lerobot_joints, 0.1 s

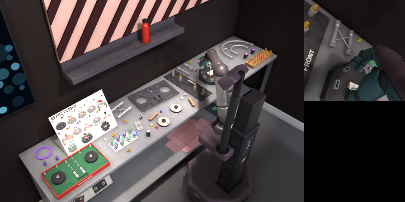R joints 16 22 -25 84 21 38 -37, 546 -315 171, -5 -19 -98, 96 -26 0, 45, tips 15 18 124, 24 77 126, 6 78 125, -10 40 66, -22 39 59. Torso joints 444. Base. Camera -693 1316 1588, 57 -48 -67, -66 -76 -1
{"j1.pos": 15.6, "j2.pos": 22.2, "j3.pos": -25.1, "j4.pos": 84.3, "j5.pos": 21.3, "j6.pos": 38.2, "j7.pos": -36.7, "grip.pos": 46, "thumb_x.pos": 15.3, "thumb_y.pos": 17.9, "thumb_z.pos": 124.4, "index_x.pos": 23.6, "index_y.pos": 77.1, "index_z.pos": 125.6, "middle_x.pos": 6.2, "middle_y.pos": 77.8, "middle_z.pos": 125.3, "ring_x.pos": -10.0, "ring_y.pos": 40.2, "ring_z.pos": 65.8, "little_x.pos": -21.6, "little_y.pos": 39.4, "little_z.pos": 59.3, "t1.pos": 444.2, "forward.pos": 0.0, "left.pos": 0.0, "turn_left.pos": 0.0}

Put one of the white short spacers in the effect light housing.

{"j1.pos": -5.7, "j2.pos": 16.9, "j3.pos": -34.8, "j4.pos": 92.9, "j5.pos": 4.9, "j6.pos": 35.2, "j7.pos": -7.5, "grip.pos": 46, "thumb_x.pos": 15.3, "thumb_y.pos": 19.8, "thumb_z.pos": 124.0, "index_x.pos": 23.6, "index_y.pos": 75.0, "index_z.pos": 125.1, "middle_x.pos": 6.2, "middle_y.pos": 75.1, "middle_z.pos": 125.3, "ring_x.pos": -10.0, "ring_y.pos": 40.2, "ring_z.pos": 65.9, "little_x.pos": -21.5, "little_y.pos": 39.6, "little_z.pos": 59.4, "t1.pos": 444.2, "forward.pos": 0.0, "left.pos": 0.0, "turn_left.pos": 0.0}
